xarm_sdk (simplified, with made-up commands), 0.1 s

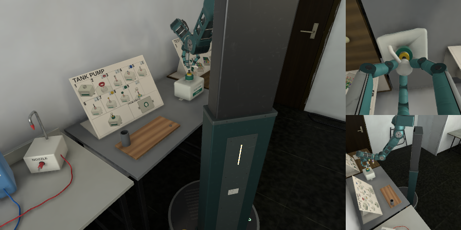R 535 6 202, 1 -1 -100, 0 100 -1, 28, tips 0 -21 151, 20 12 151, -20 11 152. Base. Camera -737 350 692, 83 -15 -54, -20 -98 -3
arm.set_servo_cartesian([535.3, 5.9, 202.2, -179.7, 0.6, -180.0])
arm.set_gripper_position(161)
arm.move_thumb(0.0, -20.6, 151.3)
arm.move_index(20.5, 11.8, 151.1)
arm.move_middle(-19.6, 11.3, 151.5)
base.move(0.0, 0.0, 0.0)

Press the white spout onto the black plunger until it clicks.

arm.set_servo_cartesian([535.2, 6.0, 185.2, -180.0, 0.1, -179.9])
arm.set_gripper_position(76)
arm.move_thumb(0.0, 7.8, 134.8)
arm.move_index(-15.5, -9.2, 125.1)
arm.move_middle(17.4, -7.7, 124.8)
